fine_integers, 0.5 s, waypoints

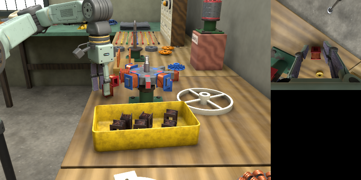R 508 173 36, 0 0 -100, -66 75 0, 46. Base. Camera 708 -534 328, -12 92 -38, 99 12 -1
50815,17280,3597,-11018,29409,46,4612,0,0,0

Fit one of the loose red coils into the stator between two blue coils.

50800,17274,2842,-11014,29389,43,2009,1,2,0
